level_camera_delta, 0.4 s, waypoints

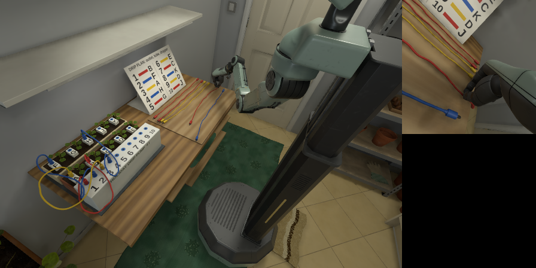R 191 784 1276, 9 99 14, -85 0 52, 0, tips 19 49 148, 24 62 150, 8 53 77, -14 51 69. Base. Camera 1613, 6 72 69, 100 -9 0

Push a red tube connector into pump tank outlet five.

R505503508500500500501t502514495i502485494m500501498r500500499 B500500500
